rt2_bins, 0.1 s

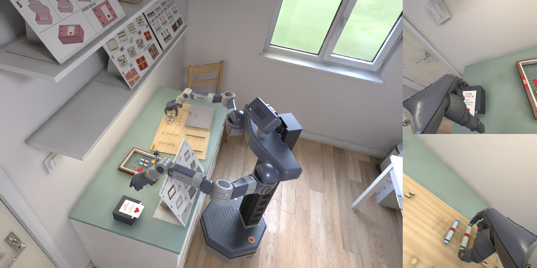R 403 -677 44, 0 0 -100, 92 -39 0, 41, tips 15 7 125, 15 83 125, 7 44 64, -10 41 57, -21 41 52. L 692 41 202, 1 -14 -99, -100 8 -2, 64, tips 15 7 125, 15 -101 125, 6 -44 74, -9 -40 66, -21 -40 60. Base. Camera 694 877 1422, -24 -67 -70, -96 25 9

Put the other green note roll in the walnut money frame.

0 134 136 133 128 128 128 184 128 128 128 128 128 128 128 128 127 127 129 127 128 128 128 128 128 128 128 128 128 86 128 128 128 128 128 128 128 128 128 128 128 128 128 128 128 128 128 128
